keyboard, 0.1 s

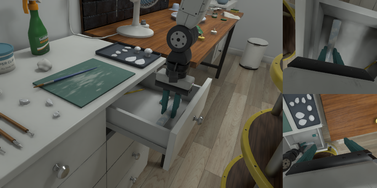R 213 137 843, 0 100 0, 50 0 87, 110. L 130 421 573, 0 100 0, -87 1 50, 24. Camera 467, 4 53 85, 100 -8 0

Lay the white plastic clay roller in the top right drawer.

L> f8 x24
